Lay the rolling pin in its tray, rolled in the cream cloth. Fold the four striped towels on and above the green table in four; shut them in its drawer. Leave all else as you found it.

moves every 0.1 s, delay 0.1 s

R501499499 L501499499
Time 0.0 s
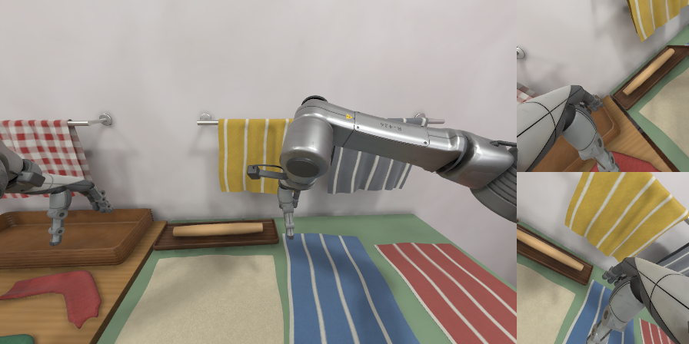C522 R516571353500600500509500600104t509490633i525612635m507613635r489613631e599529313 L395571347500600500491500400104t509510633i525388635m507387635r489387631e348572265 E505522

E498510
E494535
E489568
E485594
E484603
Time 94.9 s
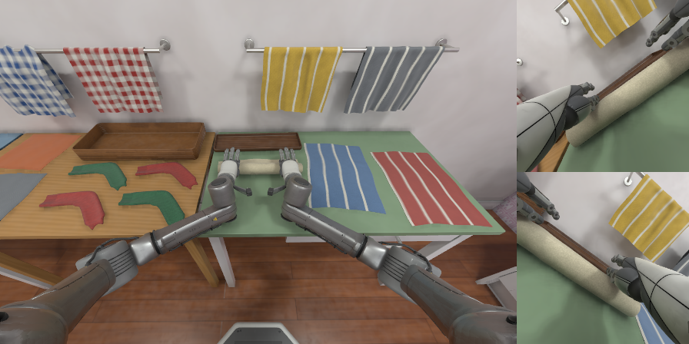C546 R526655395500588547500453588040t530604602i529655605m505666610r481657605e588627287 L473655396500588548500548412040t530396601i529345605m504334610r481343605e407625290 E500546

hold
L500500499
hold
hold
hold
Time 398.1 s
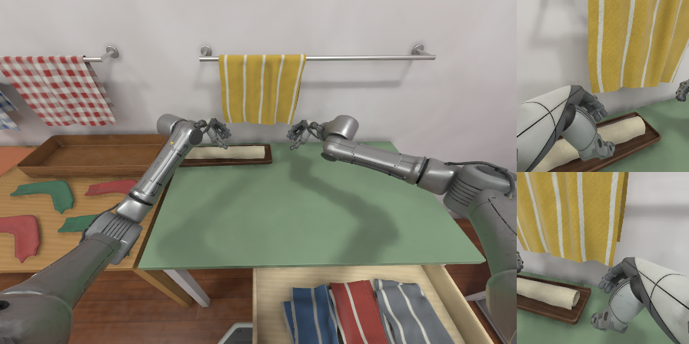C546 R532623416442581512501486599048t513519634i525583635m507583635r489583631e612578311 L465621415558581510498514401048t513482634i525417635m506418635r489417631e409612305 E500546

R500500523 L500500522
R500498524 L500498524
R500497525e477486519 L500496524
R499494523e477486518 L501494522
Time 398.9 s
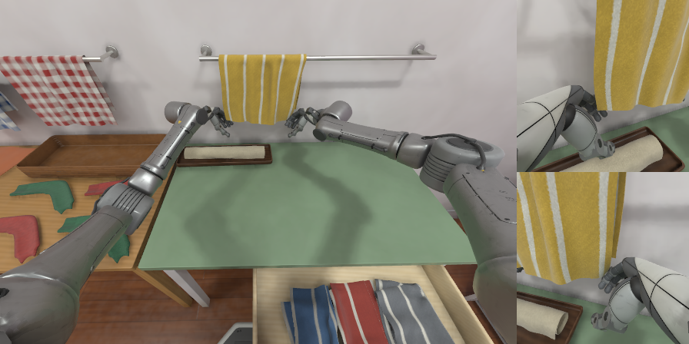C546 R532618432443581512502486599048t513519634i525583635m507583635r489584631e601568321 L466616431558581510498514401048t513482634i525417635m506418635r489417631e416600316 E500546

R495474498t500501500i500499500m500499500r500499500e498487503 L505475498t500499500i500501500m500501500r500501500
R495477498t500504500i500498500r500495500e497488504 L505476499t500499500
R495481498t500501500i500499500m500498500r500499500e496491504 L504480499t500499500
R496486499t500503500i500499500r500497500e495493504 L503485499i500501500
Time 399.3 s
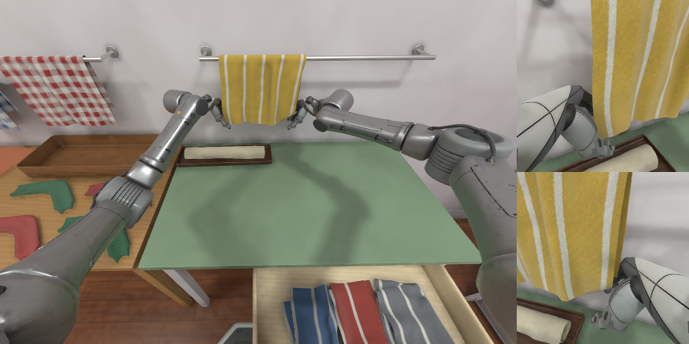C546 R530609432443581512502486599044t514521634i525581635m507582635r489580631e602563322 L468607431558581510498514401046t513481634i525418635m506418635r489418631e416597319 E500546

R497489498t500499500r500501500 L502489498
Rr500501500 L501494498
hold
hold
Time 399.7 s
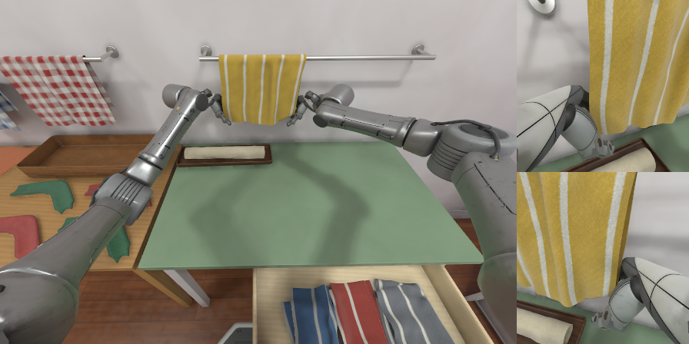C546 R530606432443581512502486599044t514520634i525581635m507581635r489582631e602562322 L469604431558581510498514401046t513480634i525419635m506418635r489418631e416596319 E500546

hold
hold
hold
L501499498
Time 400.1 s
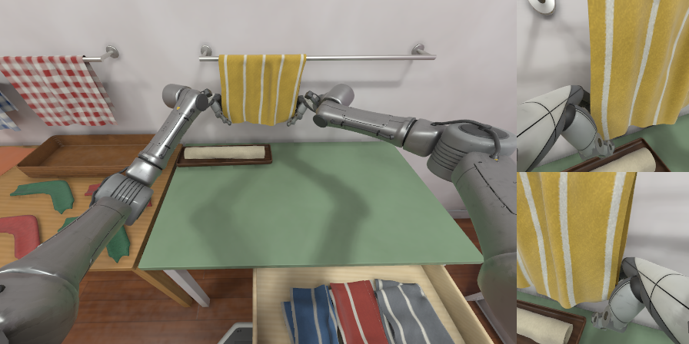C546 R530606432443581512502486599045t514520634i525581635m507581635r489582631e602562322 L469604431558581510498514401046t513480634i525419635m506418635r489418631e416596319 E500546

hold
hold
hold
hold
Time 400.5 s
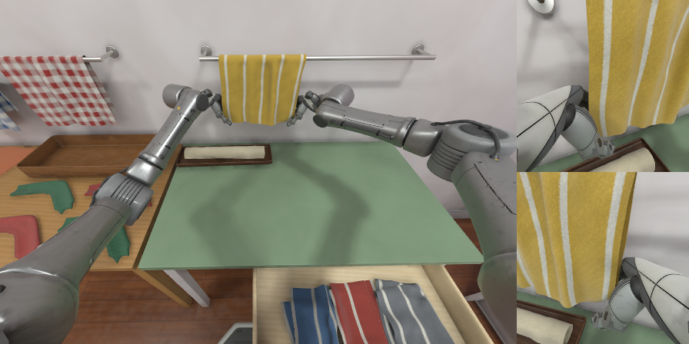C546 R530606432443581512502486599045t514520634i525581635m507581635r489582631e602562322 L469604431558581510498514401046t513480634i525419635m506418635r489418631e416596319 E500546

hold
hold
hold
hold
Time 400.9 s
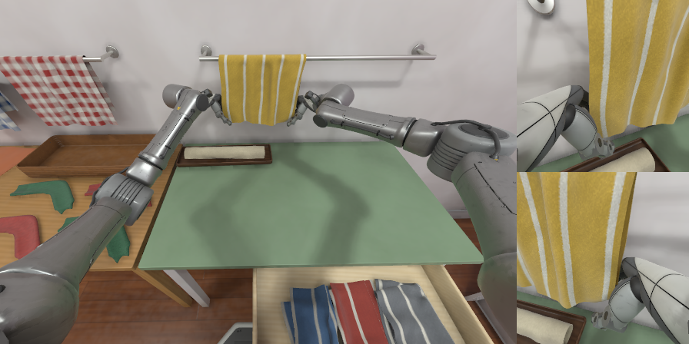C546 R530606432443581512502486599045t514520634i525581635m507581635r489582631e602562322 L469604431558581510498514401046t513480634i525419635m506418635r489418631e416596319 E500546

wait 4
R500501499i500501500m500501500
R501504499t500499500r500501500
R502508500
R503511500t500498500i500502500m500502500r500502500
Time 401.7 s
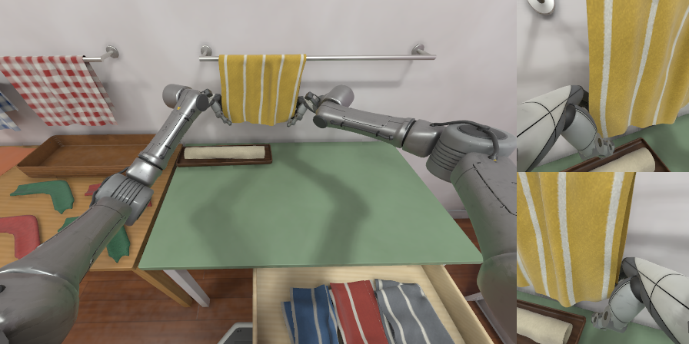C546 R530608432443581512502486599046t514520634i525582635m507582635r489582631e601563322 L469604431558581510498514401046t513480634i525419635m506418635r489418631e416596319 E500546

R503514500
R503516500t500498500i500502500m500502500r500502500
R503515500
R504512500501500500500
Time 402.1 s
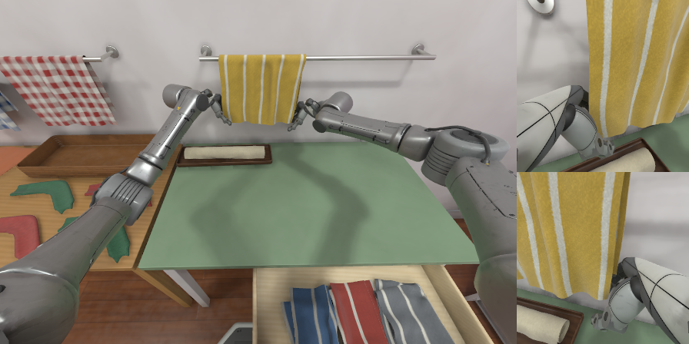C546 R532615433443581512502486599050t513518634i525584635m507584635r488584631e600566322 L469604431558581510498514401046t513480634i525419635m506418635r489418631e416596319 E500546

R503509500
R502506499
hold
hold
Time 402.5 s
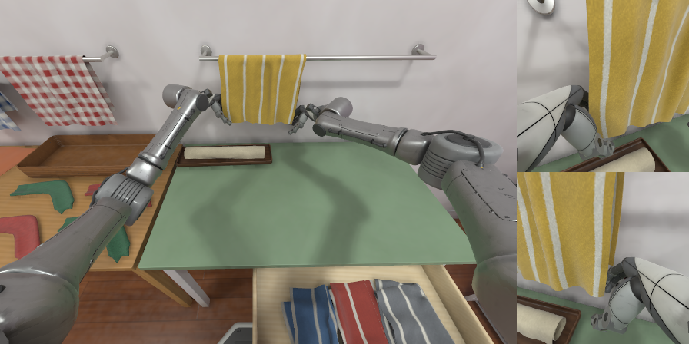C546 R533618434443581513502486599050t513518634i525584635m507584635r488585631e600568322 L469604431558581510498514401046t513480634i525419635m506418635r489418631e416596319 E500546

R499499498
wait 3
R499497498
R499495498
R498492498500501500500
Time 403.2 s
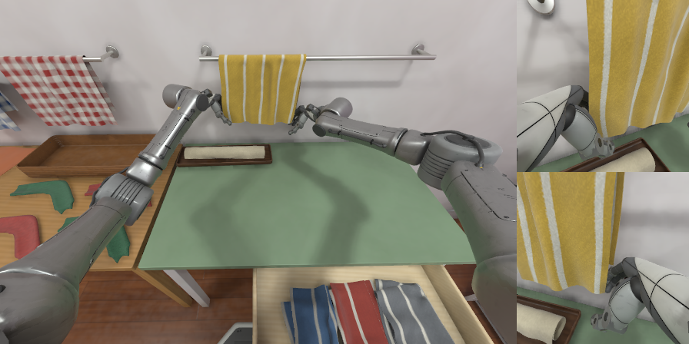C546 R533617434443581513502486599050t513518634i525584635m507584635r488585631e600567322 L469604431558581510498514401046t513480634i525419635m506418635r489418631e416596319 E500546

R498490498
R498488498
R498486498
R497486498
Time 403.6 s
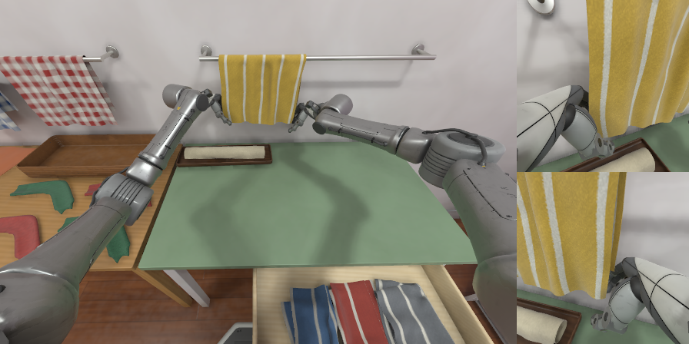C546 R532614434443581513502486599050t513518634i525584635m507584635r488585631e600566322 L469604431558581510498514401046t513480634i525419635m506418635r489418631e416596319 E500546

R496486498r500499500e496490504
R496487498t500501501i500499501m500499500
R496489498
R497492497t500504500i500498500m500498500
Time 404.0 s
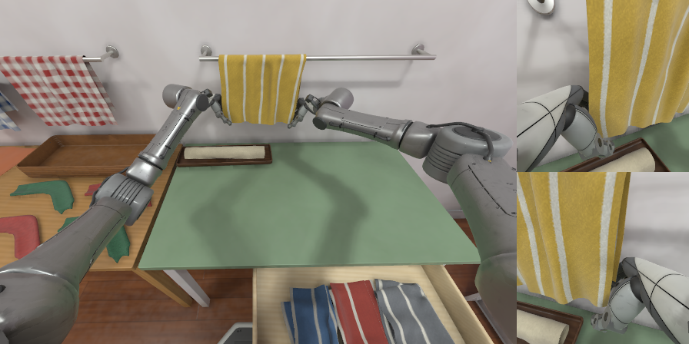C546 R531609434443581513502486599050t513518634i525584636m507584635r488584631e600563323 L469604431558581510498514401046t513480634i525419635m506418635r489418631e416596319 E500546

R497494497t500501500i500499500m500499500
hold
R499498498i500501500
Rt500499500
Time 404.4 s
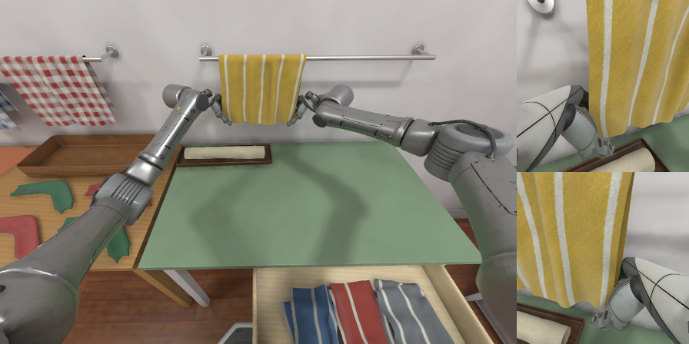C546 R530607434443581513502486599048t513519634i525583636m507583635r488584631e601562323 L469604431558581510498514401046t513480634i525419635m506418635r489418631e416596319 E500546

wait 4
R500499497
hold
hold
hold
Rt501504500i500496500m500496500r500497500 Lt501496500i500503500m500503500r500504500
Rt501505500i500494500m500495500r500495500 Lt501494500i500504500m500505500r500505500
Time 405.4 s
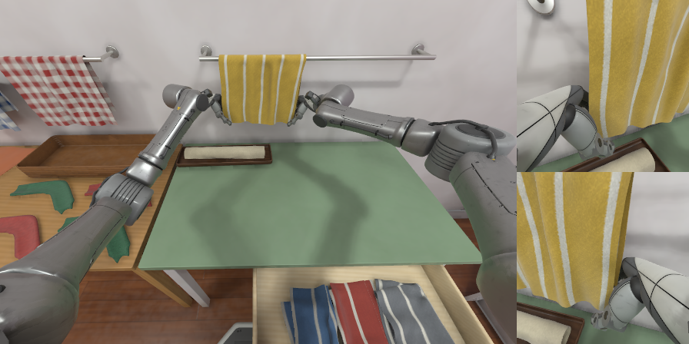C546 R530607433443581513502486599047t513519634i525582636m507582635r488583631e601562323 L469604431558581510498514401044t514480634i525419635m506419635r489419631e416596319 E500546

Rt501505500i500494500m500495500r500495500 Li500504500m500505500r500505500
Rt501505500i500494500m500495500r500495500 Lt501495500i500504500m500505500r500505500
Rt501504500i500494500m500495500r500495500 Lt501495500i500504500m500505500r500505500
Rt501504500i500494500m500495500r500495500 Lt501495500i500504500m500505500r500505500
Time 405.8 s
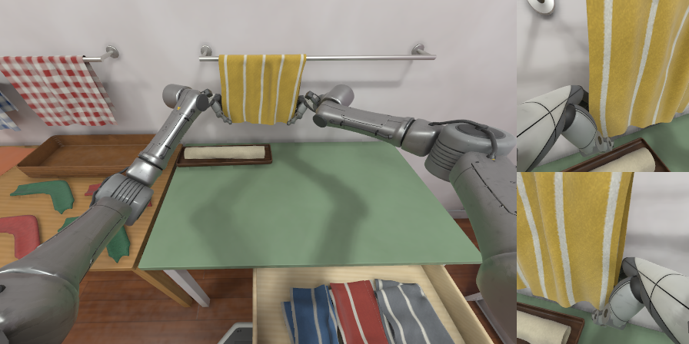C546 R530607433443581513502486599033t514526634i525574636m507575635r489577631e601562323 L469604431558581510498514401031t515473634i525425635m506426635r489426631e416596319 E500546

Rt501504500i500494500m500495500r500495500 Lt501495500i500504500m500505500r500505500
Rt501504500i500494500m500495500r500495500 Lt501495500i500504500m500505500r500505500
Rt501504500i500494500m500495500r500495500 Lt501495500i500504500m500505500r500505500
Rt501504500i500494500m500495500r500495500 Lt501495500i500504500m500505500r500505500
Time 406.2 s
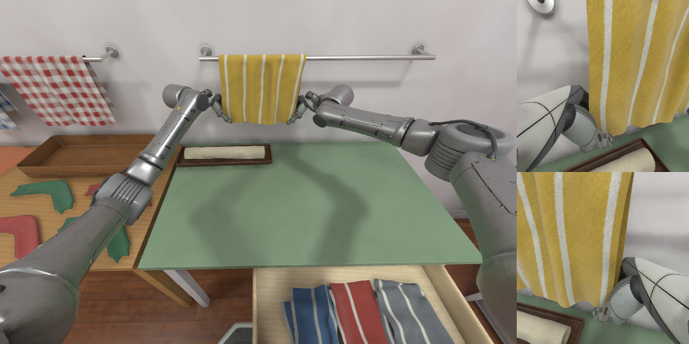C546 R530607433443581513502486599021t515530634i525567636m507569636r489570631e601562323 L469604431558581510498514401020t516467634i525430635m506432635r489432632e416596319 E500546

Rt501504500i500494500m500495500r500495500 Lt501495500i500504500m500505500r500505500
Rt501504500i500493500m500494500r500495500 Lt501495500i500504500m500505500r500506500
Rt501504500i500493500m500494500r500495500 Lt501495500i500505500m500505500r500506500
Rt501505500i500493499m500494500r500495500 Lt501495500i500505500m500505500r500506500
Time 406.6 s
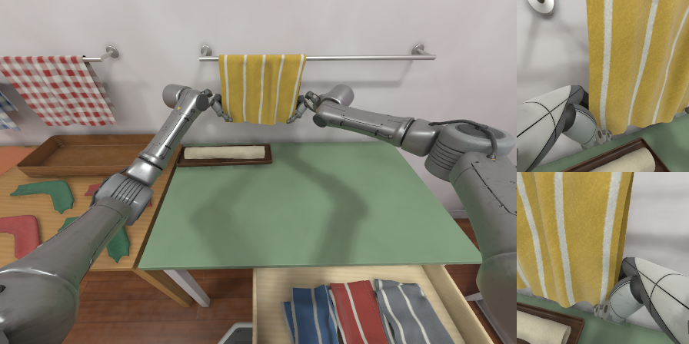C546 R530607433443581513502486599009t516535634i525559636m507562636r489564631e601562323 L469604431558581510498514401008t517461634i525435635m506438635r489439632e416596319 E500546

Rt501505500i500493499m500494500r500495500 Lt501495500i500505500m500505500r500506500
Rt501505500i500494499m500494500r500495500 Lt501495500i500505500m500505500r500505500
Rt501504500m500494499r500495500 Lt501496500i500505500m500505500r500506500
Rt501505500m500494499r500495500 Lt501495500i500505500m500506500
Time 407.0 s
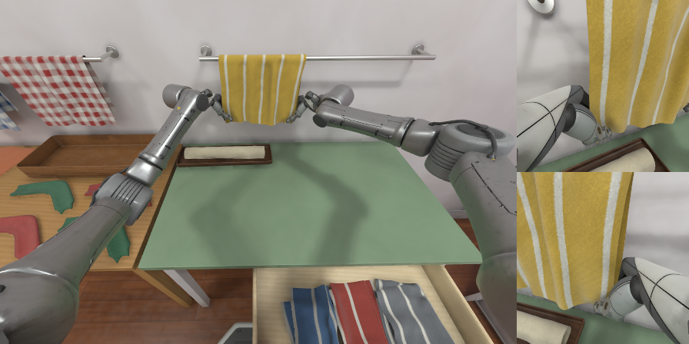C546 R530607433443581513502486599000t517539635i526553635m507555636r489558631e601562323 L469604431558581510498514401000t517457635i525440636m506443636r489446632e416596319 E500546

Rt501506499r500495500 Lt501493499i500506499m500506499
Rt501507499r500495500 Lt501495499i500507499
Rt501510497i498496498m499496498 Lm500504498
Rt502518494i497491497m499494497 Lt502487496i498507498m499506497
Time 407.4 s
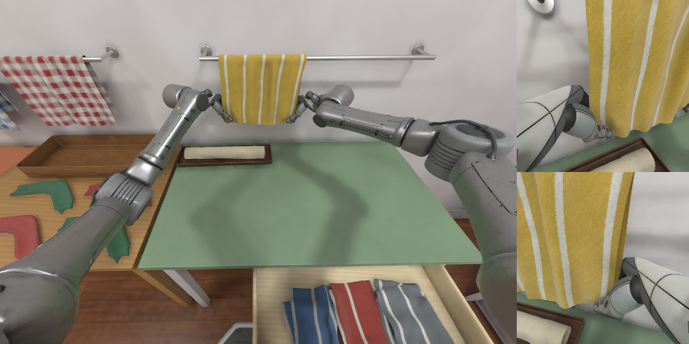C546 R530607433443581513502486599000t517540635i526553635m507554637r489552632e601562323 L469604431558581510498514401000t517458636i526443637m507445637r489448632e416596319 E500546

Rt503524491i496488495m499491496 Lt503478493i497510496m499509496
Rt503523491 Lt503472490i496512495m499510495
Rt503523491 Lt503473490
Rt503523491 Lt503474490
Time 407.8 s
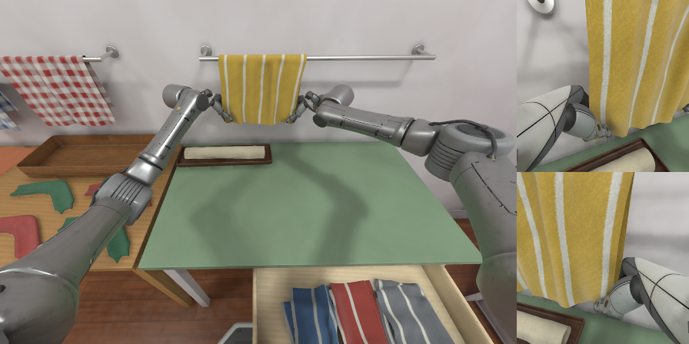C546 R530607433443581513502486599000t517540635i524553635m508554637r489551632e601562323 L469604431558581510498514401000t517456636i525443636m507445637r489448632e416596319 E500546

Rt503523491 Lt503474490i497514494
Rt503523491 Lt503474490
Rt503523491 Lt503474490
Rt503523491 Lt503474490
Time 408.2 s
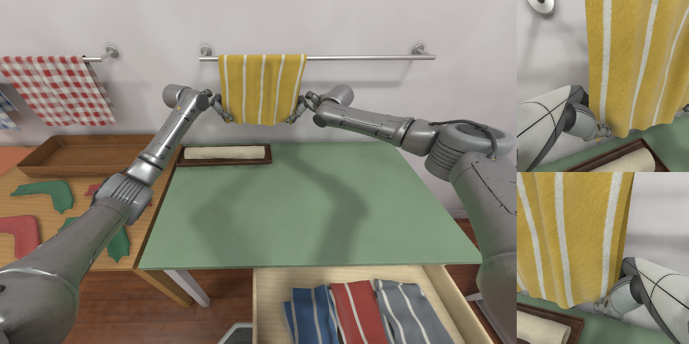C546 R530607433443581513502486599000t517540635i524553635m508554637r489551632e601562323 L469604431558581510498514401000t517456636i526443636m507445637r489448632e416596319 E500546

Rt503523491 Lt503474490
Rt503523491 Lt503475490
Rt503523491 Lt503475490
R499499497t503523491 L500498497t503475490
R499498494499500500500t503523491 L500498495t503475490
R500497490t503523491 L499498492t503475490
R500496486t503523491 L499498488499500500500t503475490
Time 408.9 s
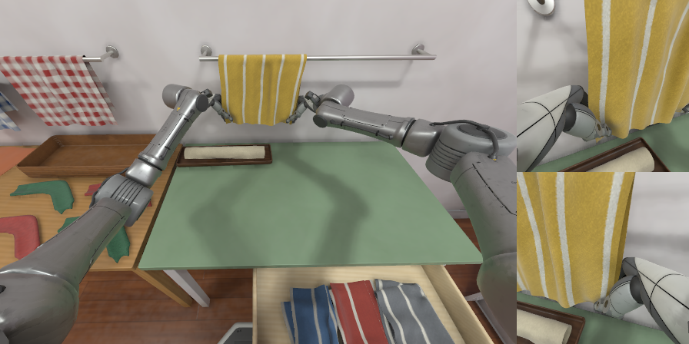C546 R530607432443581512502487599000t517540635i524553635m508554637r489551632e602562322 L469604430558581510498514401000t517456636i526443636m507445637r489448632e416597318 E500546

R500496482t503523491 L499498485t503475490
R499495480499500500500t503523491 L500498483t503475490
R500495479t503523491 L500497483499500500500t503475490
R499495478499499501500t503523491 L499498482t503475490
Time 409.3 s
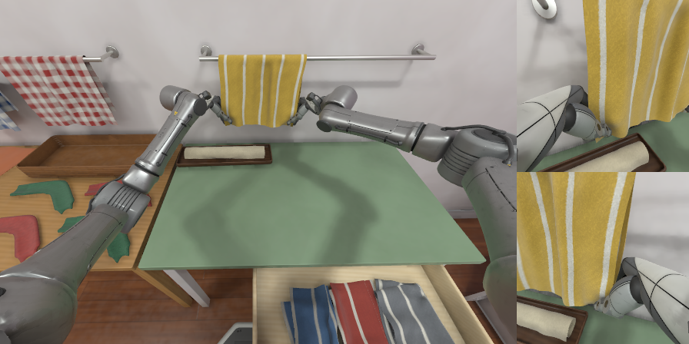C546 R530605425443581512503487599000t517540635i524553635m508554637r489551632e608563318 L469604424558581510498513401000t517456636i526444636m507445637r489448632e413601315 E500546

R499496478498499501500t503523491 L499498482t503475490
R499495478t503523491 L499498482499500501500t503475490
R500495480t503523491 L500497483t503475490
R500496482t503523491e508496495 L500498484t503475490
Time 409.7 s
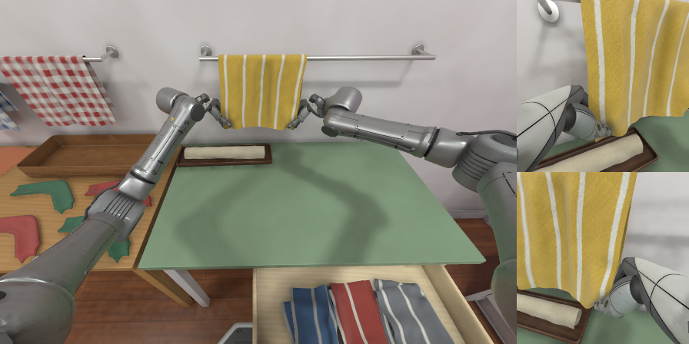C546 R530603416443581510502489599000t517540635i524553635m508554637r489551632e614563314 L469603417557582509499512401000t517456636i526444636m507445637r489448632e410604312 E500546

R499497485499499500500t503523491e505496497 L500499487499501499500t503475490
R499497489t503523491e503497498 L499498491t503475490
R499498492499500500500t503523491 L499498494499500500500t503475490
R500498496t503523491 Lt503475490
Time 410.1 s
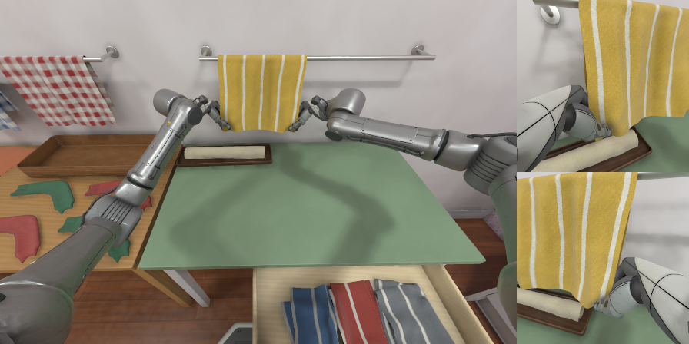C546 R530603412442581509502490599000t517540635i524553635m508554637r489551632e616562313 L469603413557581508498511401000t517456636i526443636m507445637r489448632e409606310 E500546

Rt503523491 Lt503475490
Rt503523491 Lt503475490
Rt503523491 Lt503475490
Rt503523491 Lt503475490
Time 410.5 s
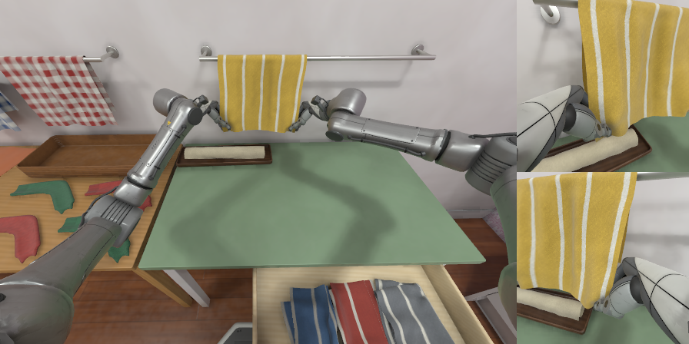C546 R530603412442581509502490599000t517540635i524553635m508554637r489551632e616562313 L469603413557582508499510401000t517456636i526443636m507445637r489448632e409606310 E500546

Rt503523491 Lt503475490
Rt503523491 Lt503475490
Rt503523491 Lt503475490
R499499499t503523491 Lt503475490
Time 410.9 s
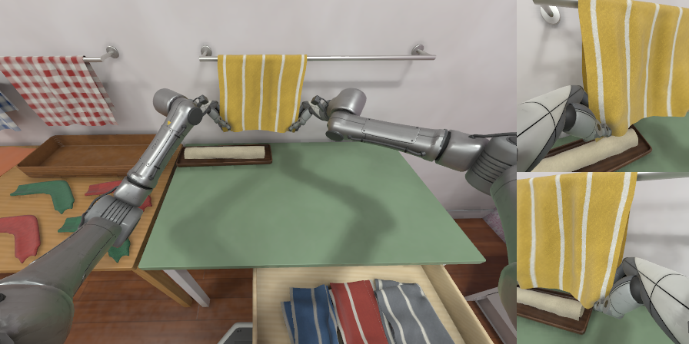C546 R530603412442581509502490599000t517540635i524553635m508554637r489551632e616562313 L469603413557582508498510401000t517456636i526443636m507445637r489448632e409606310 E500546

Rt503523491 Lt503475490
Rt503523491 Lt503475490
Rt503523491 Lt503475490
Rt503523491 Lt503475490
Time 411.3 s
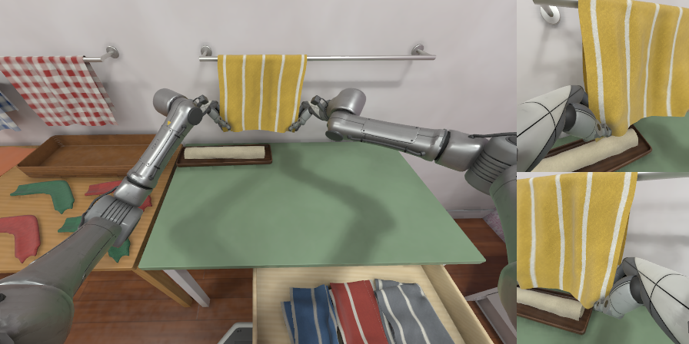C546 R530603412442581509502490599000t517540635i524553635m508554637r489551632e616562313 L469603413557582508499510401000t517456636i526443636m507445637r489448632e409606310 E500546

R500499499t503523491 Lt503475490
Rt503523491 Lt503475490
Rt503523491 Lt503475490
Rt503523491 Lt503475490
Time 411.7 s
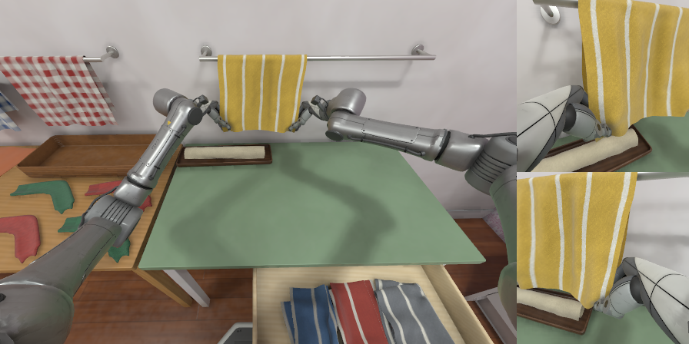C546 R530603412442581509502490599000t517540635i524553635m508554637r489551632e616562313 L469603413557582508499510401000t517456636i526443636m507445637r489448632e409606310 E500546

Rt503523491 Lt503475490
Rt503523491 Lt503475490
Rt503523491 Lt503475490
Rt503523491 Lt503475490
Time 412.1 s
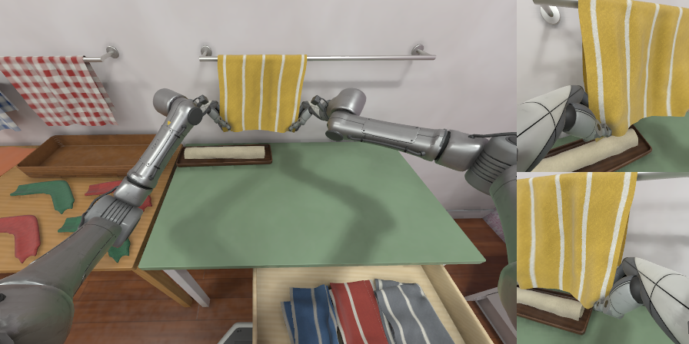C546 R530603412442581509502490599000t517540635i524553635m508554637r489551632e616562313 L469603413557582508499510401000t517456636i526443636m507445637r489448632e409606310 E500546

Rt503523491 Lt503475490
Rt503523491 Lt503475490
Rt503523491 Lt503475490
Rt503523491 Lt503475490
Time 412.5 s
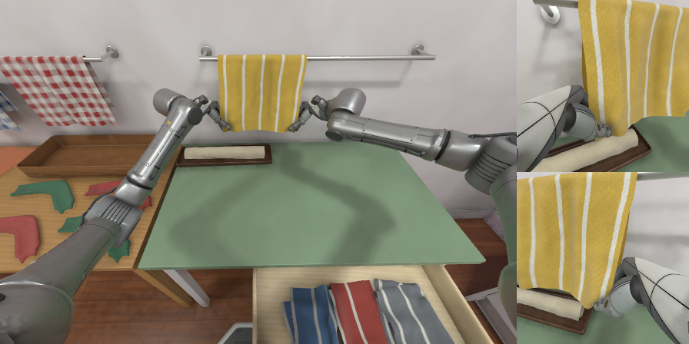C546 R530603412442581509502490599000t517540635i524553635m508554637r489551632e616562313 L469603413557582508499510401000t517456636i526443636m507445637r489448632e409606310 E500546

Rt503523491 Lt503475490
Rt503523491 Lt503475490
Rt503523491 Lt503475490
Rt503523491 Lt503475490
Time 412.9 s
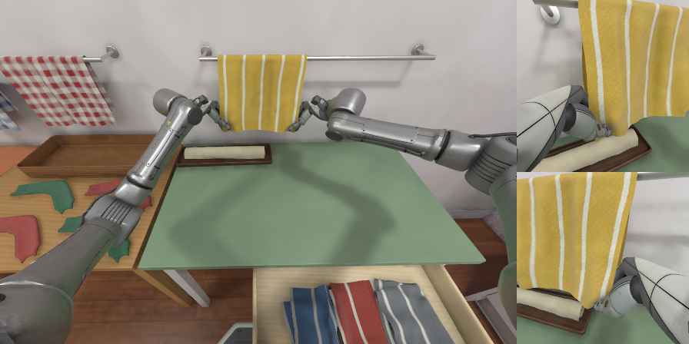C546 R530603412442581509502490599000t517540635i524553635m508554637r489551632e616562313 L469603413557582508499510401000t517456636i526443636m507445637r489448632e409606310 E500546

Rt503523491 Lt503475490
Rt503523491 Lt503475490
Rt503523491 Lt503475490
Rt503523491 Lt503475490
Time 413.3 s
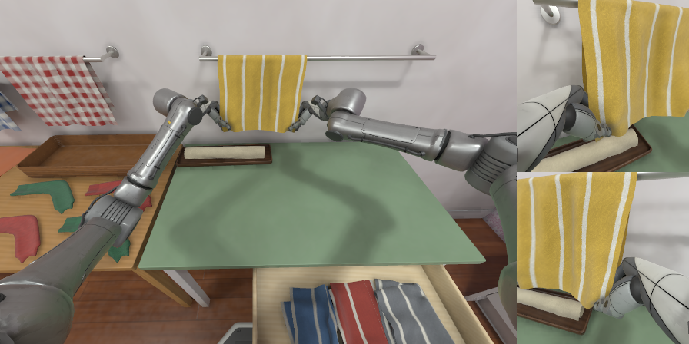C546 R530603412442581509502490599000t517540635i524553635m508554637r489551632e616562313 L469603413557582508499510401000t517456636i526443636m507445637r489448632e409606310 E500546

Rt503523491 Lt503475490
Rt503523491 Lt503475490
Rt503523491 Lt503475490
Rt503523491 Lt503475490
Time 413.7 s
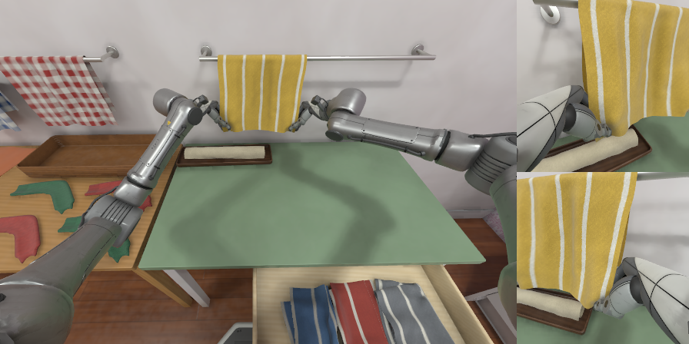C546 R530603412442581509502490599000t517540635i524553635m508554637r489551632e616562313 L469603413557582508498510401000t517456636i526443636m507445637r489448632e409606310 E500546

Rt503523491 Lt503475490
R499498498t503523491 L500499498t503475490
R499495494t503523491 L499496494t503475490
R500492489t503523491 L499492489t503475490
R500488482499500500500t503523491 L499487482499500500500t503475490
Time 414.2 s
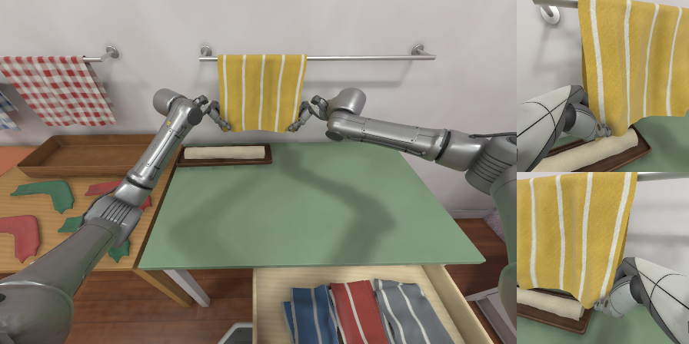C546 R530602411442581509502490599000t517540635i524553635m508554637r489551632e617562312 L469602412557582508499510401000t517456636i526443636m507445637r489448632e408606309 E500546

R499484477t503523491 L500484477t503475490
R499479473498500500500t503523491 L499479474498501500500t503475490
R499477472t503523491 L499477473t503475490
R500474473498499499500t503523491 L499475473498500500500t503475490
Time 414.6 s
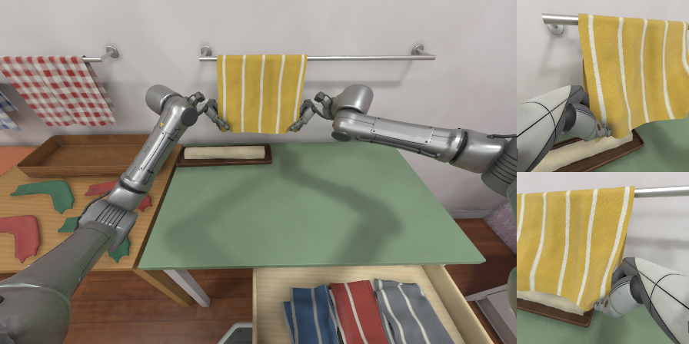C546 R530595402442581508502492600000t517540635i524553635m508554637r489551632e623558308 L468595403557582506498509400000t517456636i526443636m507445637r489448632e405606308 E500546

R499474474t503523491 L499474474498500500500t503475490
R499472476498499500500t503523491e508478494 L499472476498501500500t503475490
R499473478t503523491e507479494 L499472478498501500500t503475490
R500471480498500500500t503523491 L500471481498501500500t503475490
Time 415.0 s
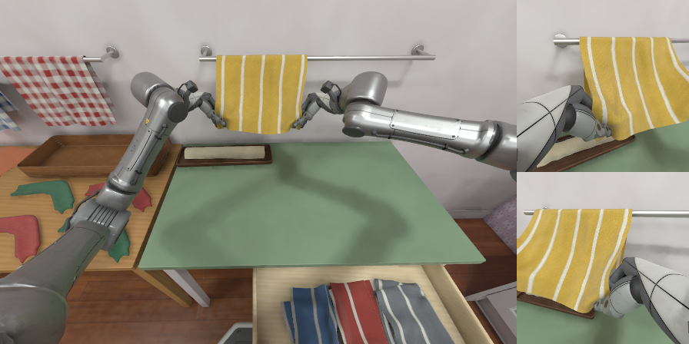C546 R530584392443582506502494600000t517540635i524553635m508554637r489551632e627549304 L468584393557582505498507400000t517456636i526443636m507445637r489448632e402603309 E500546

R499469482498500500500t503523491 L500469482498500500500t503475490
R499469482t503523491 L500470483497500500500t503475490
R499467484498500500500t503523491 L499468484t503475490
R499466484t503523491 L499465485498501500500t503475490
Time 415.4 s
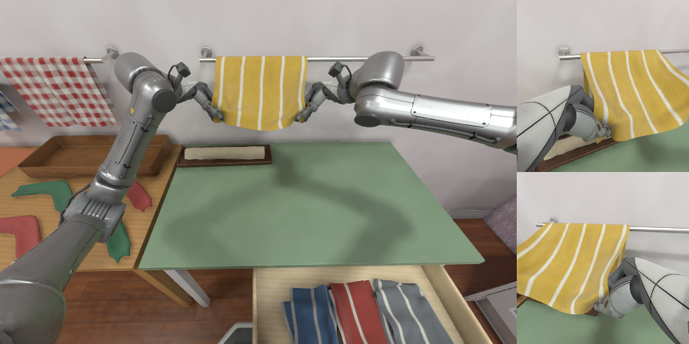C546 R530573385443582505502496600000t517540635i524553635m508554637r489551632e629542301 L468574386557582502499504400000t517456636i526443636m507445637r489448632e401598312 E500546

R499465485498499500500t503523491 L499464485t503475490
R499465487498499499500t503523491 L500464486498500500500t503475490
R499463489498500500500t503523491e497477498 L500464489498500500500t503475490
R500463491498500500500t503523491e496477498 L499464492t503475490e489466512
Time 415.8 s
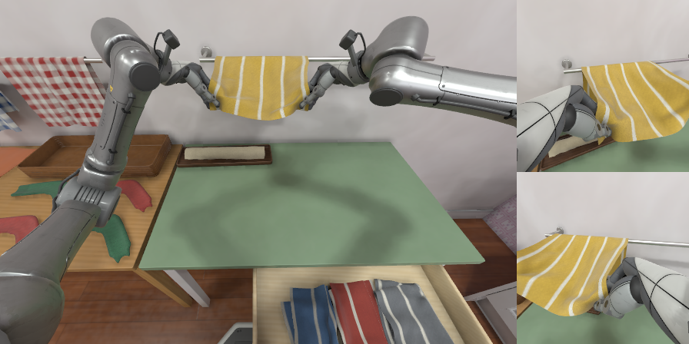C546 R530559380443582502502498600000t517541635i524553635m508554637r489551632e630533299 L468559381557582501499502400000t517456636i526443636m507444637r489448632e400589318 E500546

R500464493t503523491e496480499 L499464493499501500500t503475490e486464509
R499463495t503523491 L499463494t503475490e487463507
R499465495t503523491 L499464495t503475490e489463506
R499468496t503523491 L499468496t503475490e492468505
